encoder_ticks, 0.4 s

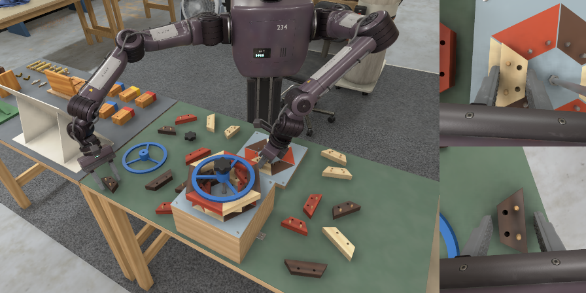R joints 96 69 -124 52 -52 38 -141, 512 -586 19, 29 29 -91, 70 -72 0, 52. L joints 108 11 -129 93 -32 30 -121, 445 -47 37, -20 -35 -91, -87 50 0, 32. Torso joints 710. Base. Camera 1264 -133 822, -75 -6 -65, -3 100 -5
3135,2838,642,2643,1452,2483,445,52,3274,2174,577,3101,1681,2385,670,32,710,0,0,2048

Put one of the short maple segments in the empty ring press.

3135,2836,641,2639,1450,2486,444,4,3273,2175,576,3104,1684,2380,669,47,709,0,0,2048
